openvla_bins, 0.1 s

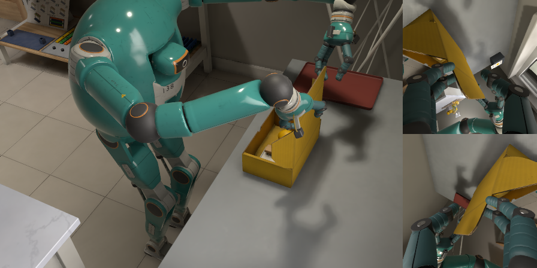R 274 -44 1142, 48 21 85, -86 31 41, 43, tips 0 -28 145, 12 35 146, -12 29 147. L 375 -170 1260, -15 98 9, 50 15 -85, 43, tips 0 28 145, 12 -34 147, -12 -30 147. Base. Camera 1835, -8 -73 -68

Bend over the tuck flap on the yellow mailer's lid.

129 128 128 128 128 128 63 128 128 128 128 127 128 128 128 128 128 128 128 128 128 128 65 128 128 128 128 129 127 128 128 128 128 128 128
